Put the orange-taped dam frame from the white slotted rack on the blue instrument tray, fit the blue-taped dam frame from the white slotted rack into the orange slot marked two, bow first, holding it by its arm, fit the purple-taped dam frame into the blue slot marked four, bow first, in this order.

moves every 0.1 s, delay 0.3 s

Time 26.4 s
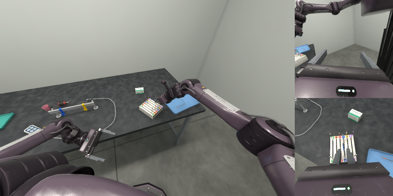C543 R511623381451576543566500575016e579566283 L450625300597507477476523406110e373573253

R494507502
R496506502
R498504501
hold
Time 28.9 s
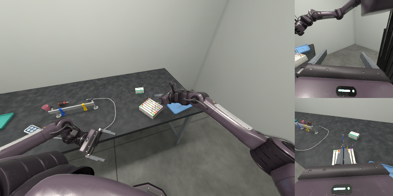C543 R510612382432543560566500575002e591578272 L450625300597507477476523406110e373573254

R502494498507500507500
R502496498504500505500
R502496498503500504500
R501498498502500503500
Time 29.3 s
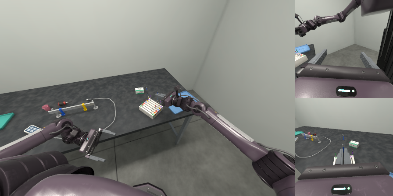C543 R511609381427524564566500575002e593586266 L450625300597507477476523406110e372573254

hold
hold
R496499493
R491499487
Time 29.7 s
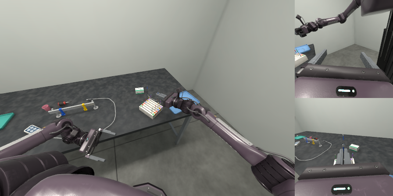C543 R511608381426514566566500575002e592589264 L450625300597507477476523406110e373573254

R487500483
R486503482
R490511487
R496520493
